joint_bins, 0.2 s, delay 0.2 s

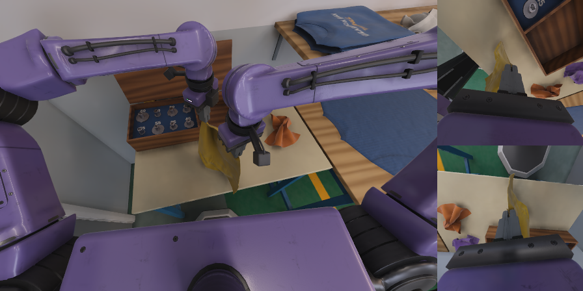R joints 146 35 65 131 -23 -86 81, 305 -76 237, 0 0 -100, -39 92 0, 3. L joints 122 20 76 97 -29 -102 -25, 440 8 237, 0 0 -100, 78 -63 -1, 2. Torso joints 699. Base. Head -6 60. Camera 116 -7 608, 49 -5 -87, -10 -100 0

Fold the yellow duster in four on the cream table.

137 131 126 128 137 122 136 13 123 115 136 111 132 117 104 15 128 128 128 128 128 128
